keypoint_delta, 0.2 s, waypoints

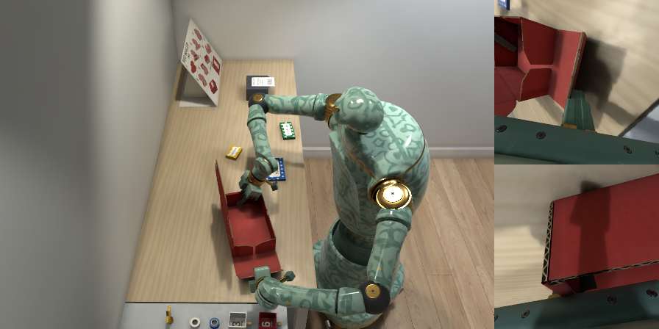R -51 1366 1159, -50 86 -10, 21 1 -98, 9. L 19 1349 803, -15 72 68, 15 69 -71, 0. Base. Camera 1389, -1 71 71, 100 2 0

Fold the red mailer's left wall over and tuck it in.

R500514501497497493495497502 L495520518501498503500491508 B500500500
